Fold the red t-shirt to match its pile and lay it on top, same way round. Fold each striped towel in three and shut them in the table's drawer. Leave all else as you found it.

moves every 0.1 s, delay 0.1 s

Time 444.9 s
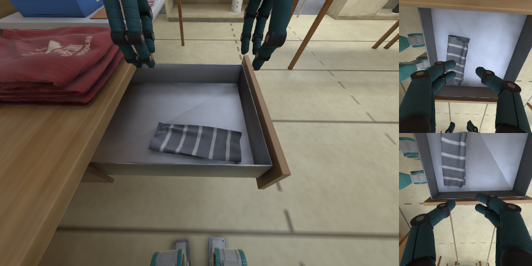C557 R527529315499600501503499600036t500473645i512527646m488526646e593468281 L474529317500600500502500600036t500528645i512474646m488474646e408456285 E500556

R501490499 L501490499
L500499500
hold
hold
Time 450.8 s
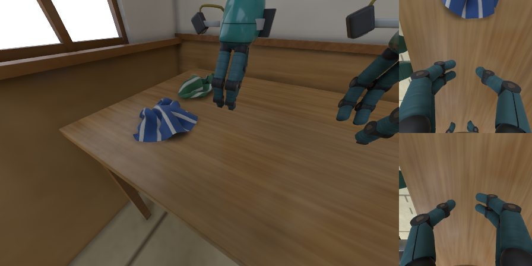C541 R562531289500600500549500587036t500473645i512527646m488526646e606471228 L516531314500600500548500588036t500528645i512474646m488474646e443459317 E527540

hold
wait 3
B500500507
B501500519
B501499533
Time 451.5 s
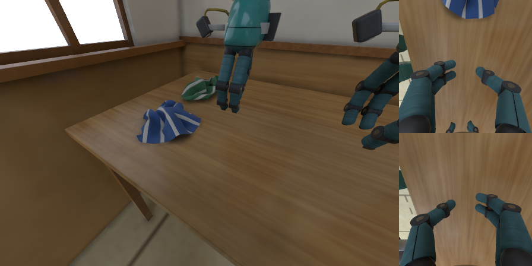C541 R563531288500600500550500587036t500473645i512527646m488526646e606471227 L517531314500600500549500587036t500528645i512474646m488474646e444459318 E528540

B501499545
B502499556
B502499565
B502499570
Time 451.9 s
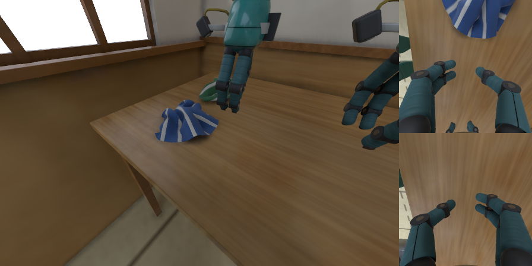C541 R563531288499600500550500587036t500473645i512527646m488526646e606471227 L517531314500600500549500587036t500528645i512474646m488474646e444459318 E528540

B502499575
B503498575
B503498573
B502499568
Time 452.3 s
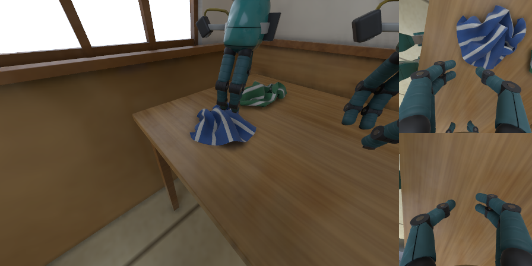C541 R563531288500600500550500587036t500473645i512527646m488526646e606471227 L517531314500600500549500587036t500528645i512474646m488474646e444459318 E528540

B502499562
B501499553
B501499542
B501500529
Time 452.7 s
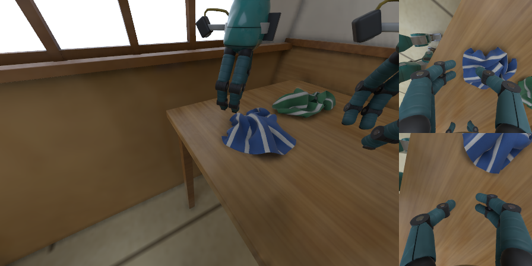C541 R563531288500600500550500587036t500473645i512527646m488526646e606471227 L517531314500600500549500587036t500528645i512474646m488474646e444459318 E528540

B501500516
hold
hold
hold
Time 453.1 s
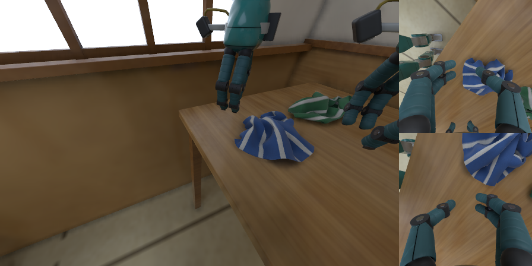C541 R563531288500600500550500587036t500473645i512527646m488526646e606471227 L517531314500600500549500587036t500528645i512474646m488474646e444459318 E528540

hold
hold
E497500
E481500
E453500
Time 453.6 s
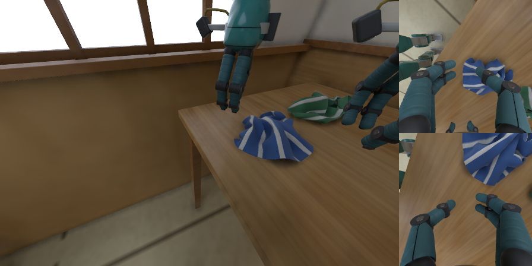C541 R563531288500600500550500587036t500473645i512527646m488526646e606471227 L517531314500600500549500587036t500528645i512474646m488474646e444459318 E528540

E423500
E406500
E410500
E435500
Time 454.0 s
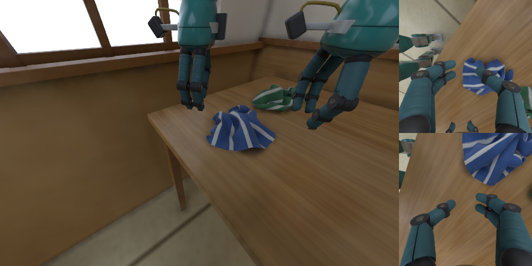C541 R545531303499600500525500597036t500473645i512527646m488526646e602471255 L494531316500600500525500597036t500528645i512474646m488474646e422459300 E513540

hold
hold
hold
hold
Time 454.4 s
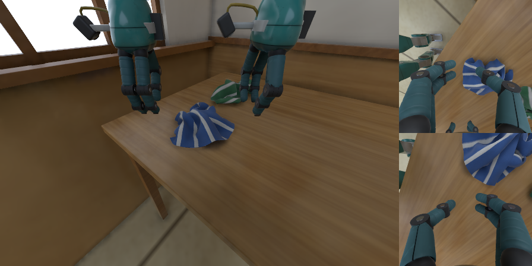C541 R527531311499600500504500600036t500473645i512527646m488526646e593471277 L475531313500600500503500600036t500528645i512474646m488474646e408459282 E500540

hold
hold
R500499501500503500500t500501500m500499500 L500499500i500501500m500501500
R500498502500506500500t500502500i500499500 L501498500t500498500
R499499502501508500500t500511497i500492498m500492498 Lt500489497i500508498m500508498
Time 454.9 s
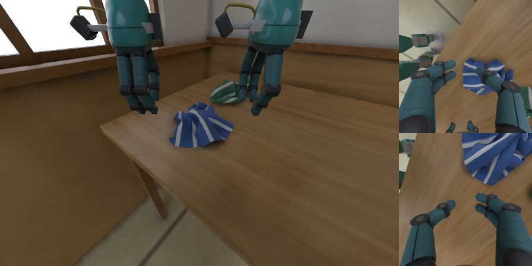C541 R527531311499600500505500600036t500473645i512527646m488526646e593471278 L474531313500600500502500600036t500528645i512474646m488474646e408459281 E500540

R499501502500508500500t500501500i500499500m500499500 L501501500t500499500i500501500m500501500
R500501503500509500500t500511497i500492498m500491498 L501502501t500490497i500509498m500508498
R500501503500510500500t500497501i500501501m500501501 L501502501t500503501i500498501m500498501
R500501503500512500500t500505499i500497500m500496500 L502501500501499500500t500494499i500504499m500504499
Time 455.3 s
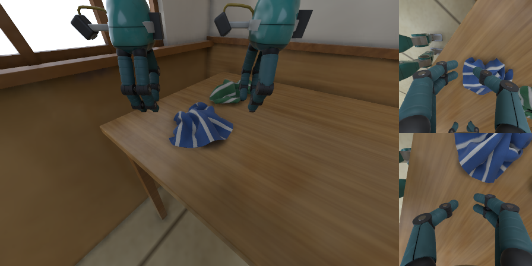C541 R527531312499600500517500599027t500478644i512523645m488522646e593471278 L475531313500600500502500600027t500522644i512479646m488479645e408459282 E500540

R500502504500513500500t500495502i500502501m500504501 L502502500t500504502i500496501m500497501
R500502504500513500500i500501501m500503501 L502502500
R499502504500514500500i500502501 L502502500i500497501m500497501
R499502504500515500500 L502502501m500498501
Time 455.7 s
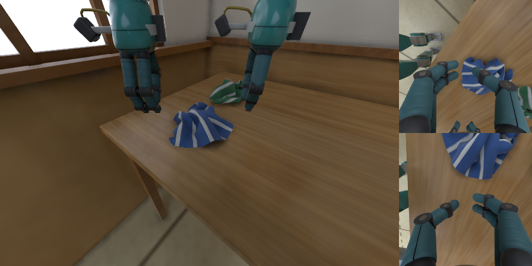C541 R527532314499600500535500594026t500478645i512522646m488521646e592471278 L476532313500600501501499600026t500522645i512479646m488479646e409459282 E500540

R500502505500515500500 L502502501
R500502505500516500500t500499500 L502502500
R499502505500516500500 L502502500500499500500
R499502505500517500500 L502502501
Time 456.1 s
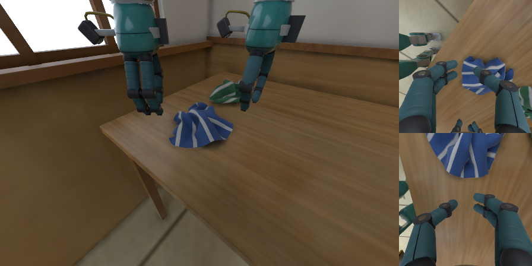C541 R527532316499600500555500583029t500477645i512523646m488523647e591472279 L476533313500600501501499600029t500523645i512477646m488477647e410460282 E500540

R499502505500518500500 L502502501
R500503505500519500500 L502502501
R500503505500519500500 L502503500500499500500
R499502505500519500500 L503503500
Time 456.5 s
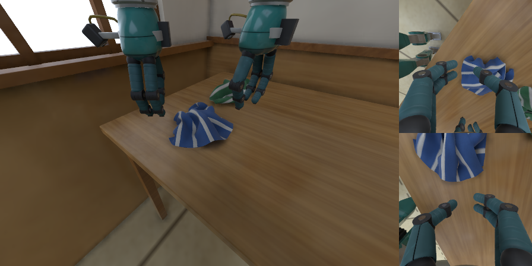C541 R527533318500600500576500566030t500476645i512523646m488523647e590473279 L477533314500600501500499600029t500523645i512477646m488477647e411461283 E500540

R499502505500518500500 L503502500
R499503506500519500500 L502502501
R499503506500519500500 L502503501
R499502505500519500500 L502503500500499500500
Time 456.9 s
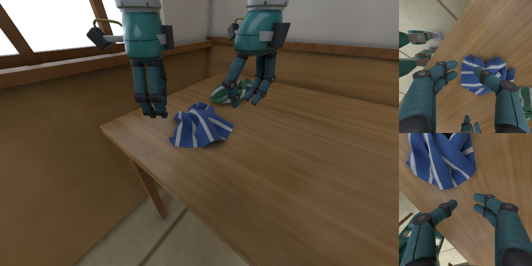C541 R526535320500600500591500541030t500476645i512523646m488523647e588474280 L478535314500600501500499600029t500523645i512477646m488477647e412461283 E500540

R500502505500519500500 L502502500
R500502506501519500500 L503502501
R500502506501519500500 L503502501
R499502505500518500500 L502503501
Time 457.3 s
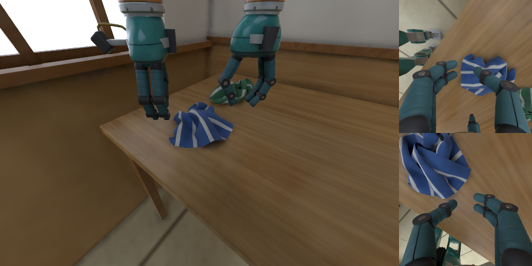C541 R526536323500600501599500514030t500476645i512523646m488523647e587475280 L479536314500600501499499600029t500523645i512477646m488477647e413462283 E500540

R499503505500517500500 L502503500500499500500
R499503505500518500500 L502502500
R499502505500517500500 L502502500
R499501505500516500500 L502502501
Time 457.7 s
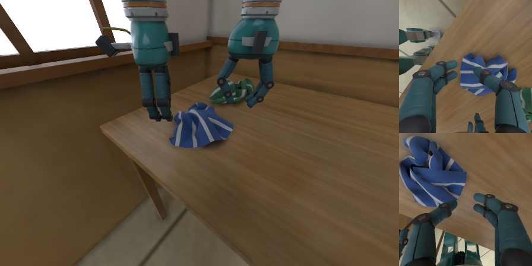C541 R526537325500600501599500487030t500476645i512523646m488523647e585476281 L480537314500600501498499600029t500523645i512477646m488477647e414463284 E500540

R500502505500516500500 L502502501
R500502504500515500500 L502502500
R499502504500514500500 L502502500500499500500
R499501504500513500500 L501502500
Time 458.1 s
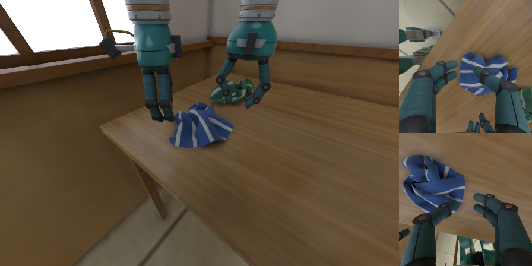C541 R526538327500600500593500464030t500476645i512523646m488523647e584477281 L481538314500600501498499600029t500523645i512477646m488477647e415463284 E500540

R500501504500513500500 L501502500
R500501504500512500500 L502502500
R500502503500511500500
R500502502500510500500 L501501501
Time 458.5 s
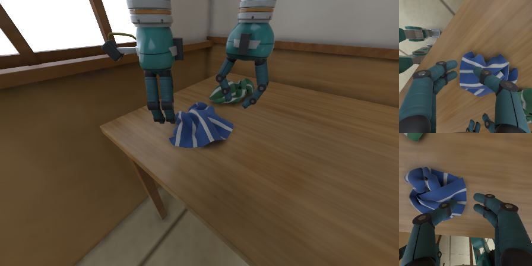C541 R526538329500600500585500447030t500476645i512523646m488523647e583477281 L482538314500600501497499600029t500523645i512477646m488477647e415464284 E500540

R499501502500509500500 L501501501
R499501502500508500500 L501501500
R500501502500506500500 L501501500
hold
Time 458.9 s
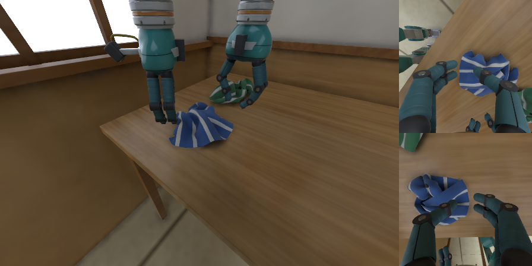C541 R526539330500600500576500435030t500476645i512523646m488523647e582478282 L482539315500600501497499600029t500523645i512477646m488477647e416464284 E500540

R500500501500501500500 L500500500500499500500
hold
hold
hold
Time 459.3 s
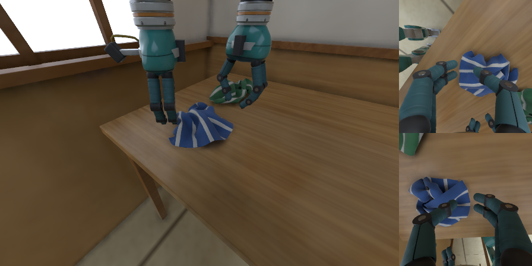C541 R526539330500600500574500433030t500476645i512523646m488523647e582478282 L482539314500600501496499600029t500523645i512477646m488477647e416464284 E500540

hold
L500501500
R500501500
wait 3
R501502500500498500500t500502500i500499500m500498500 L501502500500505500500t500499500i500501500m500502500
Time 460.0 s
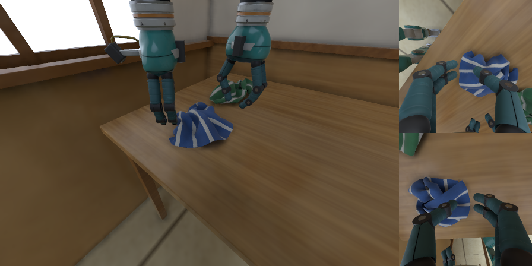C541 R526539330500600500574500433030t500476645i512523646m488523647e582478282 L482539315500600501496499600029t500523645i512477646m488477647e416464284 E500540

R501504500500495500500t500506499i500496499m500495499 L501505500500509499500t500494499i500504499m500505499
R502506500500494500500t500502500i500498500m500498500 L500507499500511499500t500498500i500501500m500502500
R502507500500493500500i500499500m500501500 L500507499500513500500t500501500
R502508500500492500500t500498501i500501501m500502501 L500508499500515500500
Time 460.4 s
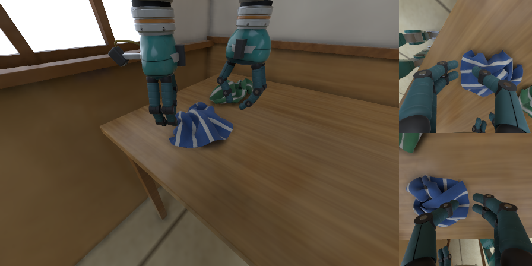C541 R526541330500600500578500438024t500479645i512521646m488520646e582478281 L483541314501600501507499600023t500520645i512479646m488480646e416466284 E500540

R502509500500491500500m500501500 L500509499500516500500m500499500
R501511500500491500500t500499500 L500510499500517500500
R501511501500491500500 L501511499500517500500
R502512501500490500500 L500512500500517500500
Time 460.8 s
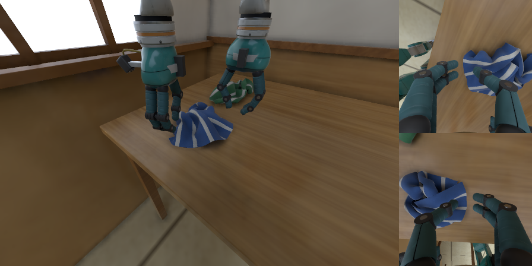C541 R527545330500600500585500448027t500478646i512522647m488521647e582480281 L483545314500600500530500595027t500523645i512479646m488479646e416468284 E500540

R502512500500490500500 L500512500500517500500
R500513500500491500500 L500512500500516500500
R499512500500493500500 L500512499500514500500
R500513500500496500500 L500513499500508500500
